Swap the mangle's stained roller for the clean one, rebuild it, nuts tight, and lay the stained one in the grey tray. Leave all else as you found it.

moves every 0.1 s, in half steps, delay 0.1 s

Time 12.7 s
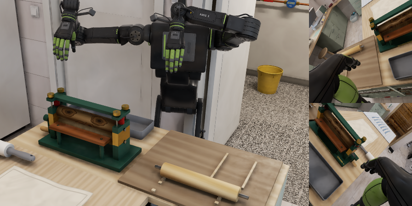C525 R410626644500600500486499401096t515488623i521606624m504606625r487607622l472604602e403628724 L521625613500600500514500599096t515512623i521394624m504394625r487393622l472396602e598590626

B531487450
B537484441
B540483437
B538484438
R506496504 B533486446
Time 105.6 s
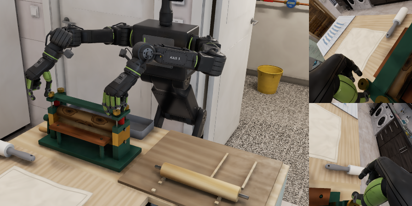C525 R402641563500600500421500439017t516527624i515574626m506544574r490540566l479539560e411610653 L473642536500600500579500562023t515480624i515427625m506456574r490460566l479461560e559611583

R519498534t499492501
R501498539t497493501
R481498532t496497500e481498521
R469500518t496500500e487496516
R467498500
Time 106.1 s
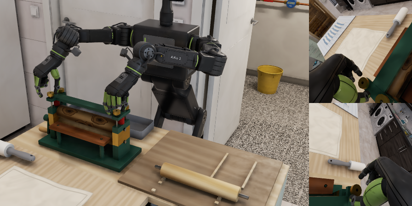C525 R403641570499600500421500439029t516515625i515574626m506544574r490540566l479539560e406610659 L474642536500600499579501562023t515480624i515427625m506456574r490460566l479461560e559612583

R471498483t499504500
R486498470t501505500
R504498468
R523498476t505503500
R536496487
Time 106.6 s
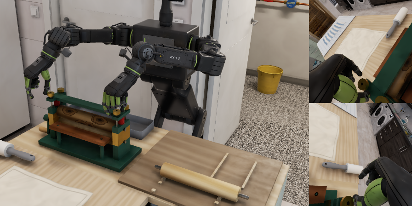C525 R398641564500600500421500439020t512523624i515574626m506544574r490540566l479539560e411610654 L473642536500600500579500562023t515480624i515427625m506456574r490460566l479461560e559612583

R538498505t504497500
R536498522t502494501
R525498541t499492501
R514498546t498493501
R504500532t497496500
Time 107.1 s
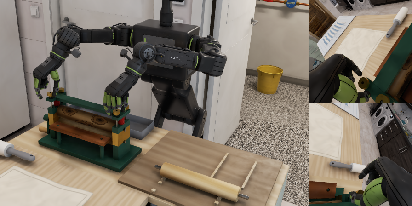C525 R406641568499600500421499439024t518520624i515574626m506544574r490540566l479539560e407611658 L474642536500600499579501562023t515480624i515427625m506456574r490460566l479461560e559612583

R503498512t498500500
Rt498502500
hold
hold
R501498504
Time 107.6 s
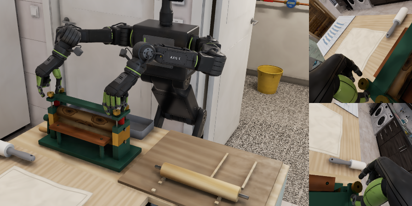C525 R407641570500600500421500439024t515520625i515574626m506544574r490540566l479539560e407611658 L474642536500600500579500562023t515480624i515427625m506456574r490460566l479461560e559612583

hold
hold
hold
R480500503
R461500501
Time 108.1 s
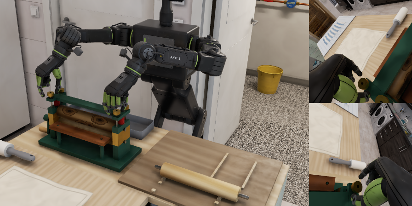C525 R406641571500600500421500439024t515520625i515574626m506544574r490540566l479539560e406611659 L474642536500600499579500562023t515480624i515427625m506456574r490460566l479461560e559612583

R457500494
R467498482
R484498471t503504500
R504498468t503503500
R522498474e527490475
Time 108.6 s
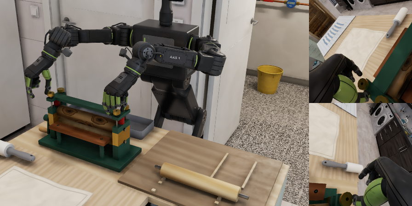C525 R397642566500600501421500439022t513522624i515574626m506544574r490540566l479539560e409611655 L473642536500600499579500562023t515480624i515427625m506456574r490460566l479461560e559612583

R536496487t504499500
R541496506t503496500
R536498522t502493500
R519500534t498492501
R501498539t497493501
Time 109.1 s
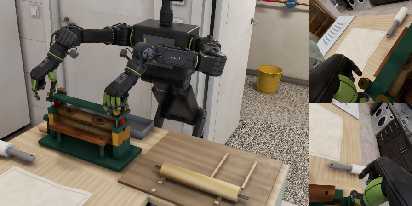C525 R405642565499600500421500439021t519522624i515574626m506544574r490540566l479539560e409610656 L474642536500600500579500562023t515480624i515427625m506456574r490460566l479461560e559611583

R481498532t496497500
R469498518t496499500
R465498500t497502500
R469498485t499505500
R487498472t501505500
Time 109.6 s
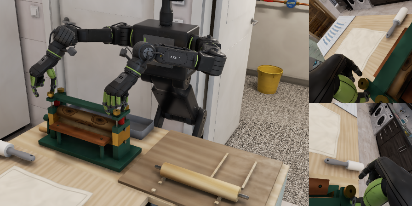C525 R399642570500600500421500439028t513515625i515574626m506544574r490540566l479539560e407611658 L473642536500600499579500562023t515480624i515427625m506456574r490460566l479461560e559612583

R504498468t502505500
R522498474t503503500
R535498485t504500500
R540498504
R537498524t502494501
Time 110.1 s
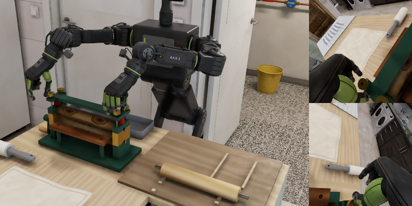C525 R401642563500600500421500439016t516527623i515574626m506544574r490540566l479539560e411610653 L473642536500600500579500562023t515480624i515427625m506456574r490460566l479461560e559611583

R519498536t499491501
R500498541t497493501e476498527
R482498533
R467498518t496499500
R465500499t497502499
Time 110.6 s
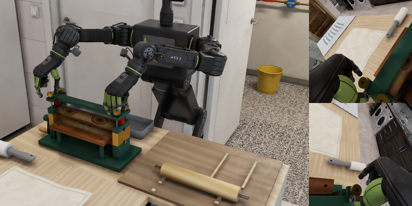C525 R403641570499600500421500439028t516515625i515574626m506544574r490540566l479539560e406610659 L474642536500600499579501562023t515480624i515427625m506456574r490460566l479461560e559612583

R471500483t499504499
R489498472t501504499
R505496470t502504500
R523496476t504503500
R536498487t505500501
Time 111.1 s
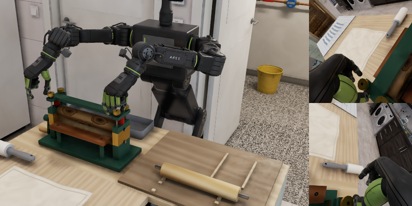C525 R398642565500600500421500439021t511523623i515574626m506544574r490540566l479539560e411610654 L473642536500600500579500562023t515480624i515427625m506456574r490460566l479461560e559612583

R540498504t505496501
R536500522t503492502
R521500536t499489502
R502498541t497492501
R482498533t496496500
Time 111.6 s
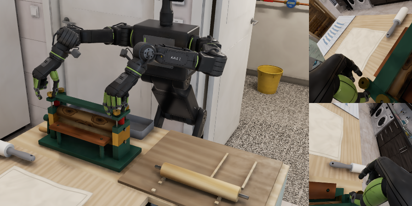C525 R406641567499600500421499439025t519519625i515574626m506544574r490540566l479539560e408611657 L474642536500600499579501562023t515480624i515427625m506456574r490460566l479461560e559612583

R469500518t496499500
R467500498t497501500
R471498483t499504500
R487498472t501506500
R504498468t503505500e530490470
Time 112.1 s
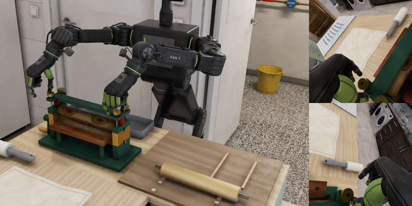C525 R397642568500600500421500439027t512517625i515574626m506544574r490540566l479539560e408611657 L473642536500600499579500562023t515480624i515427625m506456574r490460566l479461560e559612583

R523496476t504503500
R536496487t505500500
R541498506
R536500522t502493500
R519500536t498491501
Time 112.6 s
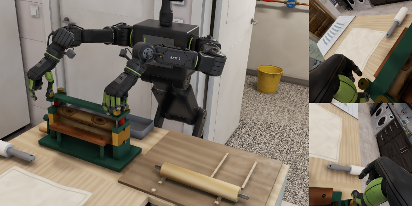C525 R404641564500600500421500439018t519526624i515574626m506544574r490540566l479539560e410610654 L474642535500600500579500562023t515480624i515427625m506456574r490460566l479461560e559611583

R500498541t497493500
R481498532t496496500
R469500518t496500500
R467500500
R471498484t499505500
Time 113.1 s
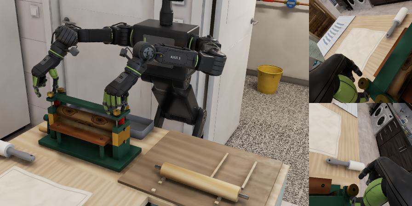C525 R401642571500600500421500439029t514515624i515574626m506544574r490540566l479539560e406611659 L473642536500600499579501562023t515480624i515427625m506456574r490460566l479461560e559612583

R487496472t501505500
R504496468t503505500
R520498474
R535496485t504500500
R540498504t504497501
